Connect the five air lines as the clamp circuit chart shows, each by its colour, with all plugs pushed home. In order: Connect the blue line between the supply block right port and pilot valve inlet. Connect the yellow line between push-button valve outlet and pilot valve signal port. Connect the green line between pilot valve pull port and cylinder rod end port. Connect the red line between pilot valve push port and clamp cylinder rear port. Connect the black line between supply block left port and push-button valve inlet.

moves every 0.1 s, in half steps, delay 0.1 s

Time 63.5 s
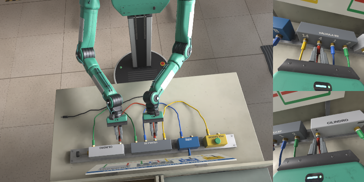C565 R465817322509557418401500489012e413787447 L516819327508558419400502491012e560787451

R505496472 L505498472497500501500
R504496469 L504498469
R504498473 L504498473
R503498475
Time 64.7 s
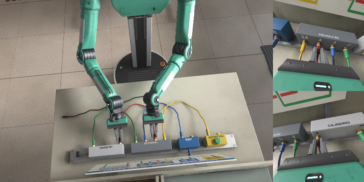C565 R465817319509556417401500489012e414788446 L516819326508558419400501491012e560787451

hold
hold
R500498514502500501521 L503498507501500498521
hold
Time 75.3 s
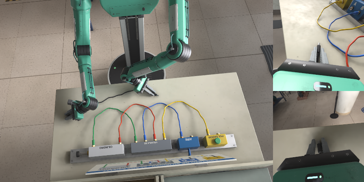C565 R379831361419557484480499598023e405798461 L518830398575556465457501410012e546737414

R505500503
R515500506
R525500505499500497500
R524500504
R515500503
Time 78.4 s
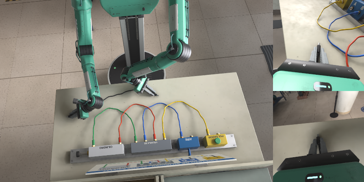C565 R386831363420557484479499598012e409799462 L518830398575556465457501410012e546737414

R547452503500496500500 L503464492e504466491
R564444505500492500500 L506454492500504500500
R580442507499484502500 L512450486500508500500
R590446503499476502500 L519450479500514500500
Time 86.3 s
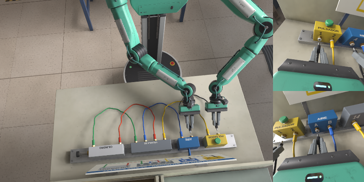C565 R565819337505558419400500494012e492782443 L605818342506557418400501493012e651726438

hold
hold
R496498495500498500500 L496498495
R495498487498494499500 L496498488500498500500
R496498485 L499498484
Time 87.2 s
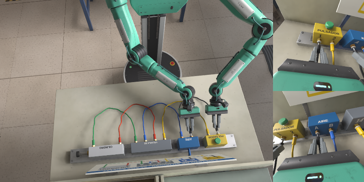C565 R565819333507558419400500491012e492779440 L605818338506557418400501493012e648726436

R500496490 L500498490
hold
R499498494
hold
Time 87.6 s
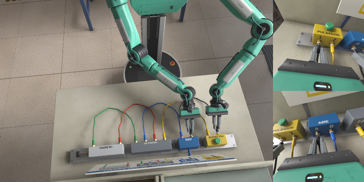C565 R565819332507558419400500491012e493778439 L605818337506558419400501493012e648727436

hold
R500496486 L500498483498500499500
R502496472496500499500 L500498471
R500496471 L500496471496500499500e480502484
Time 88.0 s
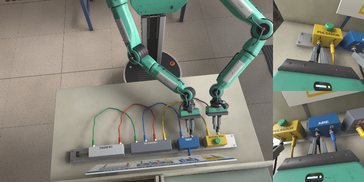C565 R565819331507558419400499491012e494776438 L605818336507558419400501493012e646727435

R502496472 L502498470e485504490
hold
L502496480
R500496486 L500496486497500501500
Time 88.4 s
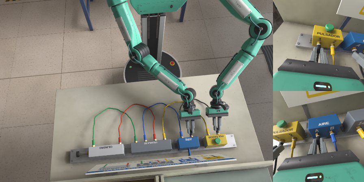C565 R565819330506558419400499491012e495775437 L605818335506557418400501493012e645727434

R499496494497498498500 L499496494
R499496502 L499498502498500499500
R498498506 L498498506
R497496508 L498498506
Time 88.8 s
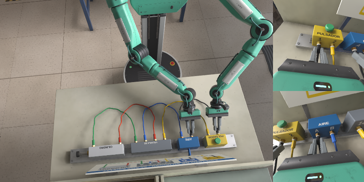C565 R565819330507558419400500491012e493777438 L605818335507557418400501493012e647726434

R497496508500500500500 L498496506500500500500
hold
hold
R497496508500500500521 L498498506500500500521
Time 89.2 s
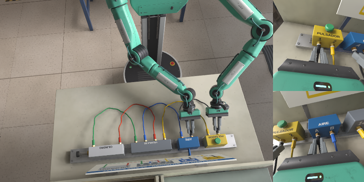C565 R565819330507557418400500491012e493778439 L605818335506557418400501493012e647726435

hold
hold
R496498502 L497496508
hold
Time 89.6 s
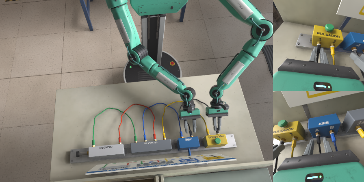C565 R565819331507557418400500491033e493778439 L605818335506557418400501493012e647726435

hold
hold
hold
R498490503 L498490503
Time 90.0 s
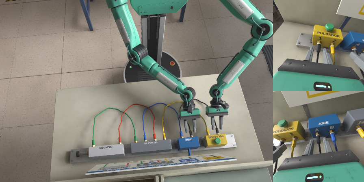C565 R565819331507557418400500491033e493778439 L605818336506557418400501493033e647726435

R497472508 L497474508
R496454517 L497454515
R495438528 L496438527
R493430542 L494428540
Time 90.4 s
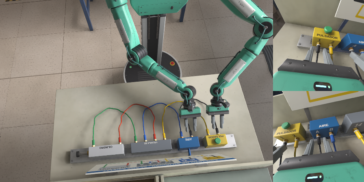C565 R565812333507558419400500491033e490780440 L605811338506557418400501493033e651720437

R492426550e490518518 L495426550
R492432550 L494432552
R494442547 L493444549
R494458537 L496458538
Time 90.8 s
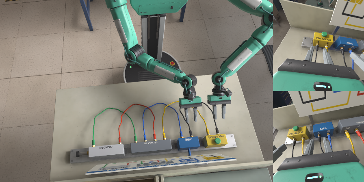C565 R564795345508557419400500490033e487784444 L604795349507557418400501493033e659711444

R495470525 L495470525
R496482517e498500499 L494480515e503486502
R497492508e504500501
hold
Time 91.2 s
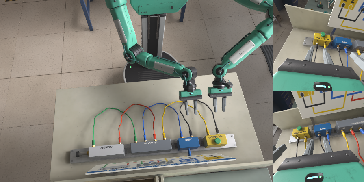C565 R564791348508557418400500491033e487785445 L603791353506557418400501493033e661708446

L499498502
hold
hold
hold
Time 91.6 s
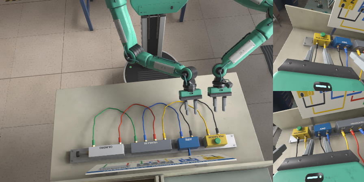C565 R564791348507557418400500491033e487785445 L603791353506557418400501493033e661708446

hold
hold
hold
hold
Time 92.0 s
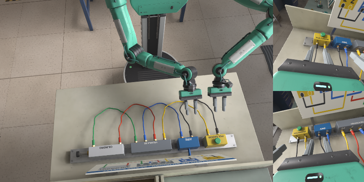C565 R564791348507557418400500491033e487785445 L603791353507557418400501493033e661708446

hold
hold
hold
hold
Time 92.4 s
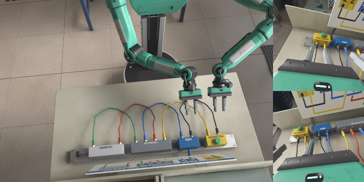C565 R564791348507557418400500491033e487785445 L603791353507557418400501493033e661708446

done
